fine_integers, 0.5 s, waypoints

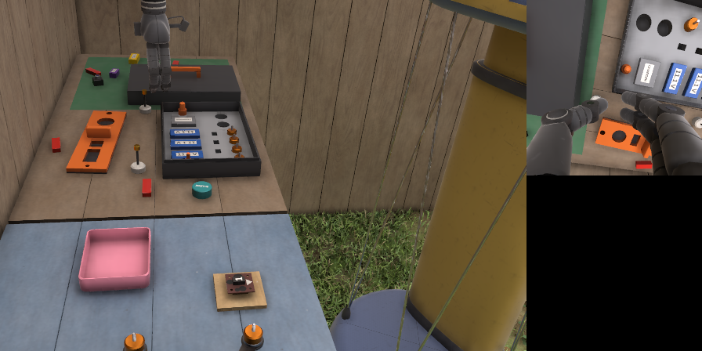R 581 -592 905, -1 3 -100, 23 97 3, 20, tips 0 -22 176, 15 21 178, -15 21 178. Base. Camera 1038 614 1412, -48 -71 -52, -85 52 7
58070,-59153,90466,-3601,-31099,-504,2049,0,-2196,17577,1517,2103,17753,-1517,2102,17764,0,0,0

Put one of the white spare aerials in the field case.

60693,-64018,89475,-2532,-31143,-386,1904,0,-2270,17686,1517,2041,17862,-1517,2041,17874,-4,-3,-3
